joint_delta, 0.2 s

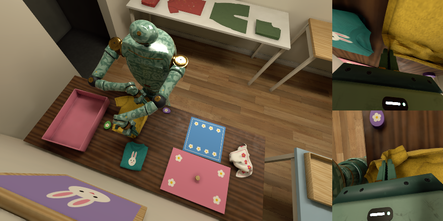R joints 73 23 -88 125 81 -78 27, 325 60 70, 1 52 -85, 99 10 7, 4. L joints 90 -4 -100 50 111 -121 12, 584 80 49, 6 48 -88, -99 -5 -9, 4. Torso joints 279. Base. Camera 811 346 1124, -42 -10 -90, -32 95 5

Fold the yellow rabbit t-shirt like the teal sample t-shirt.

R479540504516479533433499 L497484497482491502501499 B500500500
